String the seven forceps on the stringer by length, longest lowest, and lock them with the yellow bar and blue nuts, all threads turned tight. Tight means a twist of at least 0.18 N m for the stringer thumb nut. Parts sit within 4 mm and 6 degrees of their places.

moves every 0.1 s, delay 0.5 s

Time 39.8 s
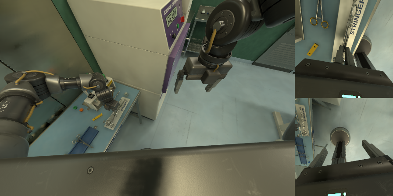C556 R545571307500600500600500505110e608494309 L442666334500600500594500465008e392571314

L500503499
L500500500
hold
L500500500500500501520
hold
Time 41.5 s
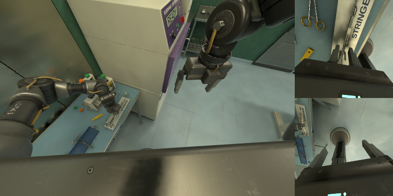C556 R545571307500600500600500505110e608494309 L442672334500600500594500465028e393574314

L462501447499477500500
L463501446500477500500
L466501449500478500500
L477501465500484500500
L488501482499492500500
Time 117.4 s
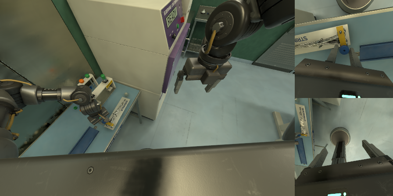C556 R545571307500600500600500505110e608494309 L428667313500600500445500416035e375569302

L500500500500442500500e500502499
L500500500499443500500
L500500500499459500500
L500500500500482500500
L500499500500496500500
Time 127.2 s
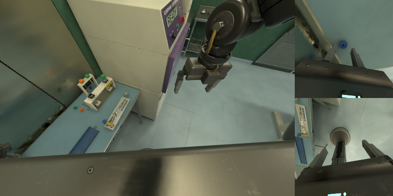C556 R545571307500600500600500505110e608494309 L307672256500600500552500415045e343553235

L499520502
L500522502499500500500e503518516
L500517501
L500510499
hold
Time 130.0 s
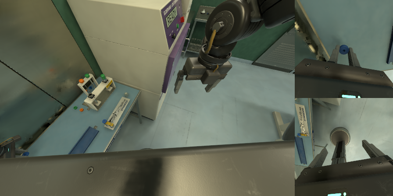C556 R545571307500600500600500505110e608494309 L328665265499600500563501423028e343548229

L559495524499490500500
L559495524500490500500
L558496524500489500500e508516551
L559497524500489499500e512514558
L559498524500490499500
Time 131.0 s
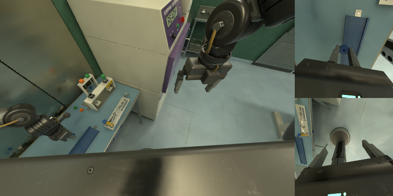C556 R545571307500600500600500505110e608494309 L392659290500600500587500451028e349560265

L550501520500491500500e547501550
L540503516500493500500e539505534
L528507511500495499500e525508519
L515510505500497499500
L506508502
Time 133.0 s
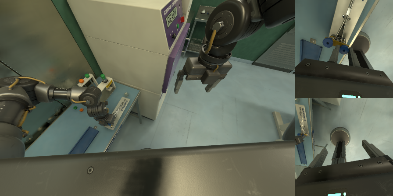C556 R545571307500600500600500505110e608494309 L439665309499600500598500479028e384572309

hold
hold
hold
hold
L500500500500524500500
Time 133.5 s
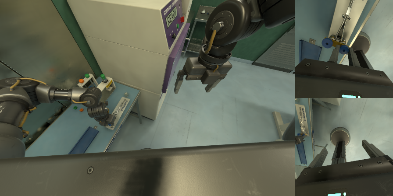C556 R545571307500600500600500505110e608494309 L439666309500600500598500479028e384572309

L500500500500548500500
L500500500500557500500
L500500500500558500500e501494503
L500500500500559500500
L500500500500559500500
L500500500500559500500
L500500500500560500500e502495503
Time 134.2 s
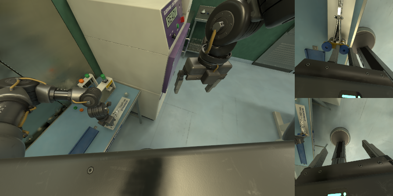C556 R545571307500600500600500505110e608494309 L439666309499600500579500439028e384572309

L500500500500559500500
L500500499500559500500
L500500499500559500500e503493504
L500500499500559500500
L500500499500559500500
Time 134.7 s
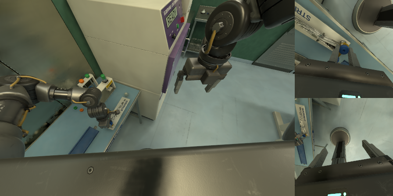C556 R545571307500600500600500505110e608494309 L439666309500600500483500401028e385570311

L500500499500559501500
L500500499500560501500
L500500499500559500500e503495503
L500500499500559501500
L499500499500559501500
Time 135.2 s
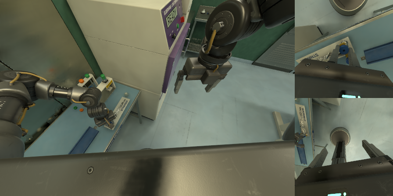C556 R545571307500600500600500505110e608494309 L439666309500600500402500478028e386567312

L499500499500559500500e504494503
L499500499500558500500
L499500499500559501500
L499500499500559501500
L499500500500559500500
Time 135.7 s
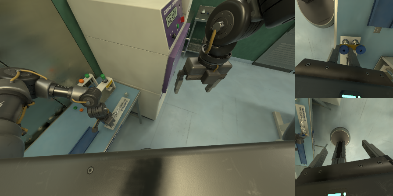C556 R545571307500600500600500505110e608494309 L439666309500600500428500570028e387565313

L499500500500559500500e503494503
L499500500500559500500
L499500500500555500510
L499500500500536500507
hold
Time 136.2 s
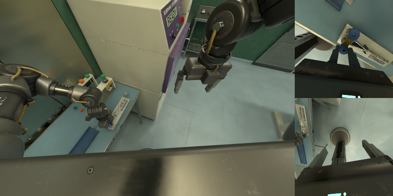C556 R545571307500600500600500505110e608494309 L439666309500600500527500596028e388562315

L500500500
L500500500500496500500
L501500500500475500500e501499501
L501500500500453500500
L500500500500442500500
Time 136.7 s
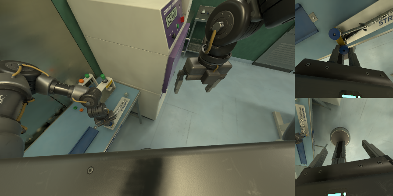C556 R545571307500600500600500505110e608494309 L439666309500600500591500542037e389560316

L499500500500440500500
L499500500500439500500
L500500500500439500500e499504498
L500500499500440500500
L501499500501440500500
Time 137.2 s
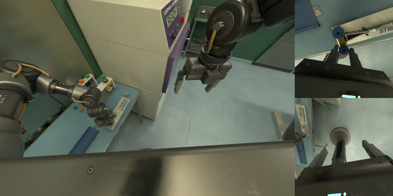C556 R545571307500600500600500505110e608494309 L439666309500600500563500578035e389561315

L501500500500440500500
L500500500500439500500e498504498
L500500500500439500500
L500500500500440500500
L500500500500440500500e499504498
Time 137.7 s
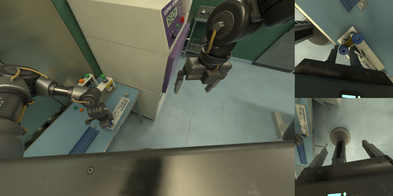C556 R545571307500600500600500505110e608494309 L439666309500600500458500591035e387564313

L500500500500440500500
L500500500500439500500
L500500499500439500500e499504498
L500500500500439500500
L500500500500440500500
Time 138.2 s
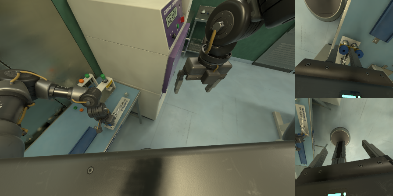C556 R545571307500600500600500505110e608494309 L439666309500600500400500491035e386567312

L500500500500439500500
L500500500500439500500e499502499
L500500500500439500500
L500500500500440500500
L500500499500440500500
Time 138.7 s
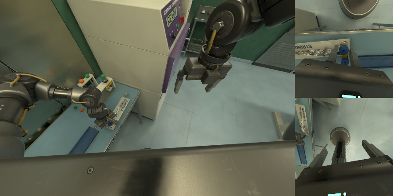C556 R545571307500600500600500505110e608494309 L439666309500600500454500411035e385570311

L500500499500439500500e499504498
L500500500500439500500
L500500500500444499500
L500500500500464500500
L500499500500486500500
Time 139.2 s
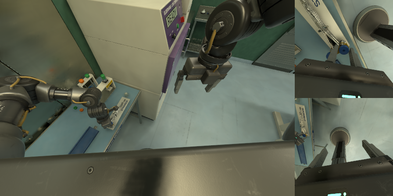C556 R545571307500600500600500505110e608494309 L439666309500600500568500427035e384572309

hold
hold
L500500500500501500484
hold
hold
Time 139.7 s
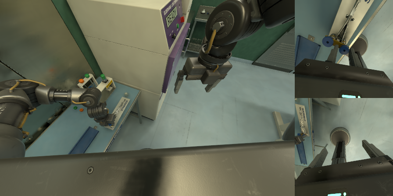C556 R545571307500600500600500505110e608494309 L439666309500600500600500495035e384574308

hold
L500500500500504500500
L500500500500525500500e501495503
L500500500500547500500
L500500500500558500500
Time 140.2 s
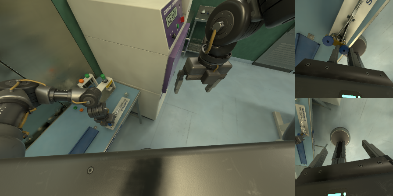C556 R545571307500600500600500505110e608494309 L439666309500600500600500495028e383574308

L500500500500560500500
L500500500500561500500e502495503
L500500500500561500500
L500500500500561500500
L500500500500561500500e502495503
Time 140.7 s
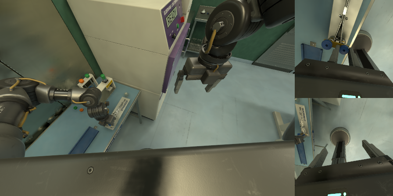C556 R545571307500600500600500505110e608494309 L439666309500600500587500451028e384572309

L500500500500560500500
L500500500500560500500
L500500499500561500500e504494504
L500500499500561500500
L500500499500561500500
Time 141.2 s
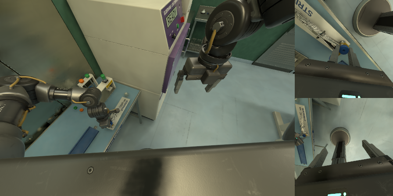C556 R545571307500600500600500505110e608494309 L439666309500600500494500400028e385570310

L500500499500560500500
L500501499500561500500e503494504
L500501499500561500500
L500501499500560500500
L500501499500560500500
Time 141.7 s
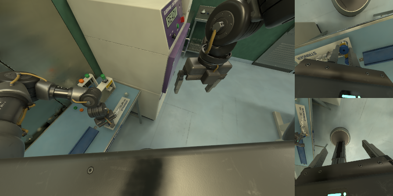C556 R545571307500600500600500505110e608494309 L439666309500600500404500471028e386567312

L500501499500561500500
L500501499500561500500e504494504
L500501499500561500500
L499501499500561500500
L499501500500560500500
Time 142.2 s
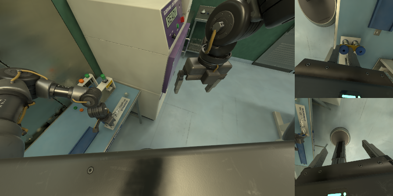C556 R545571307500600500600500505110e608494309 L439666309500600500432500573028e387565313

L499501500500560500500e503493504
L499501500500561500500
L500501500500557500510
L500501500500535500507
L499500500500513500500
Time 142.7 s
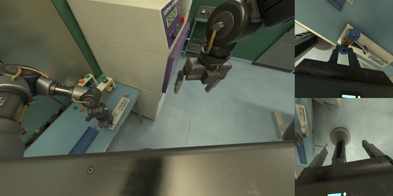C556 R545571307500600500600500505110e608494309 L439666309500600500526500597028e388562315

hold
L500500500500496500500
L501500500500475500500
L500500500500453500500
L500500500500442500500e497503498
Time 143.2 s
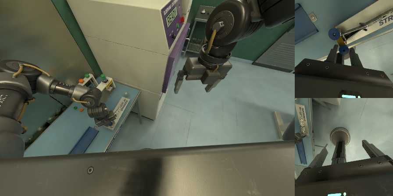C556 R545571307500600500600500505110e608494309 L439667309500600500591500543035e390560316

L500500500501439500500
L500500500501439500500
L500500499500439500500
L500500500500440500500e498504498
L500500500500440500500
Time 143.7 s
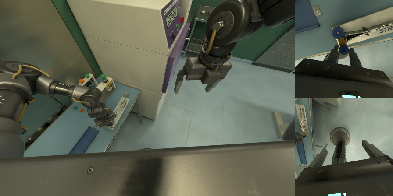C556 R545571307500600500600500505110e608494309 L439666309500600500563500578035e389562315

L500500500500439500500
L500500500500439500500
L500500500500439500500e498503498
L500500500500439500500
L500500500501440500500
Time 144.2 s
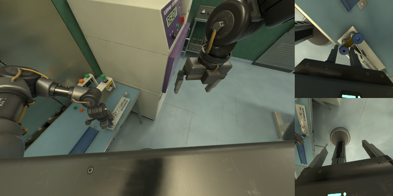C556 R545571307500600500600500505110e608494309 L439667309500600500458500591035e388564314

L500500500501440500500
L500500500500439500500e499504498
L500500500500439500500
L501500500500440500500
L500500499500440500500e497503498
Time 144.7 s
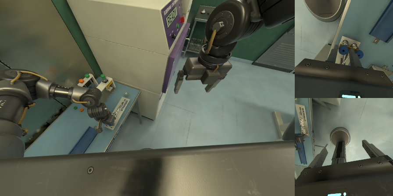C556 R545571307500600500600500505110e608494309 L439667309500600500400500491035e386567312

L500500499500440500500
L500499500500439500500
L500500500500440500500e498504498
L500500500500439500500
L501500500500440500500
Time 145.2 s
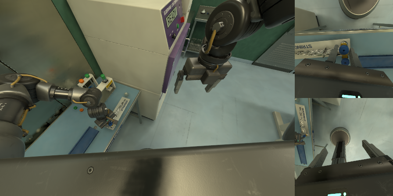C556 R545571307500600500600500505110e608494309 L439667309500600500454500411035e385570311

L500500500500440500500e499503498
L500500500501440500500
L500500499501443500500
L500500499500464499500
hold
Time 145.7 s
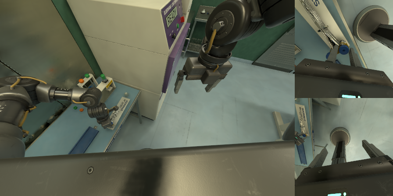C556 R545571307500600500600500505110e608494309 L439666309500600500560500420035e384572309

L500500500500498500500
L500500500
hold
L500500500500500500484
hold
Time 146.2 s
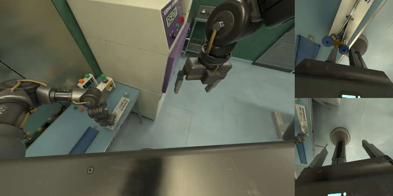C556 R545571307500600500600500505110e608494309 L439666309500600500600500495035e383574308

hold
hold
L500500500500505500500
L500500500500525500500e501496502
L500500500500547500500
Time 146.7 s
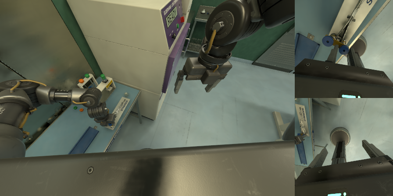C556 R545571307500600500600500505110e608494309 L439667309500600500600500495033e383574308

L500500500500558500500
L500500500500560500500e501495503
L500500500500561500500
L500500500500561501500
L500500500500560501500e503495504
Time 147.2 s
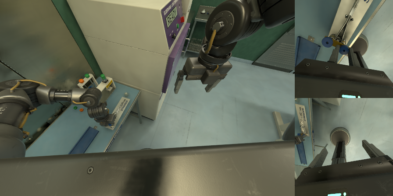C556 R545571307500600500600500505110e608494309 L439667309500600500596500471028e384573309

L500500500500561500500
L500500500500561500500
L500500499500560500500e503494504
L500500499500560500500
L500500499500561500500
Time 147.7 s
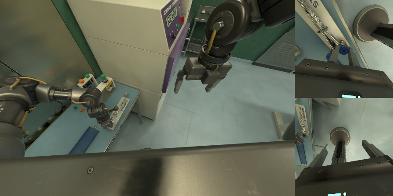C556 R545571307500600500600500505110e608494309 L439667309500600500517500401028e385571310

L500500499500561500500
L500500499500561500500e504494504
L500500499500560500500
L500500499500560500500
L500500499500560500500
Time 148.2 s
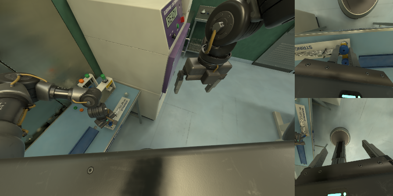C556 R545571307500600500600500505110e608494309 L439667309500600500419500441028e385568311

L500500499500561500500e504494504
L500500499500561500500
L500500499500560500500
L499500499500560500500
L499500499501561500500e503494503
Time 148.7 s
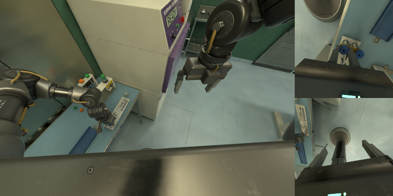C556 R545571307500600500600500505110e608494309 L439667309500600500417500556028e387566313

L499500500501561500500
L499500500500560500500e498503498
L499500500500560500500
L499500500500557500510
L500500500500536500507
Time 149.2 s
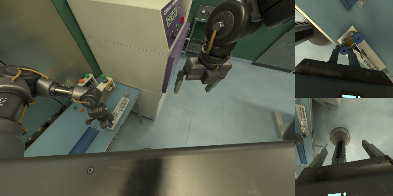C556 R545571307500600500600500505110e608494309 L439667309500600500503500600028e388563314

L500500500500514500500
hold
L500500500501496500500
L500500500501475500500
L500500499500453500500
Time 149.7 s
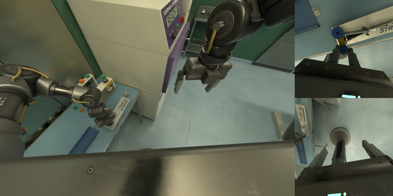C556 R545571307500600500600500505110e608494309 L439667309500600500589500545033e388563315

L500500500500441500500
L500499500500440500500e498503498
L499500500500439500500
L500500500500439500500
L500500500500439500500
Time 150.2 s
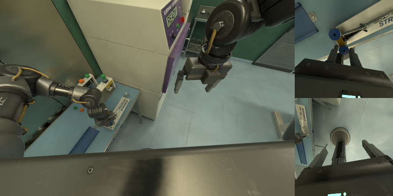C556 R545571307500600500600500505110e608494309 L439667309500600500577500563035e388564314

L500499500500440500500e498503498
L500500500500440500500
L500500500501439500500
L500500500501439500500e498503498
L500500500500440500500
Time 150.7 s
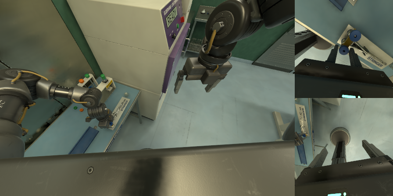C556 R545571307500600500600500505110e608494309 L439667309500600500467500594035e386567312

L500500500500440500500
L500500499500439500500
L500500499500439500500
L500499500500440500500e498503498
L500500500500439500500
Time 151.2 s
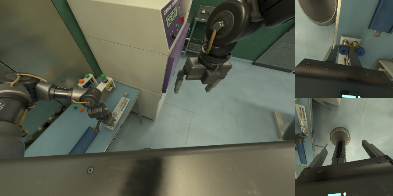C556 R545571307500600500600500505110e608494309 L439667309500600500403500523035e385569311

L501500500500440500500
L500500500500439500500e498503498
L500499500500439500500
L500500500500439500500
L500500499500440500500e499504498
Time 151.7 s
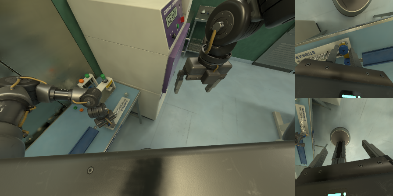C556 R545571307500600500600500505110e608494309 L439667309500600500445500416035e384572309

L500500500500439500500
L500500500500439500500e501495503
L500500500500439500500e502493504
L500499500500444500500
L501500499500464500500
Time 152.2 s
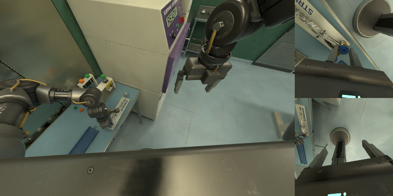C556 R545571307500600500600500505110e608494309 L439667309500600500541500409035e383574308

L500500500
hold
hold
L500500500500500500484
hold
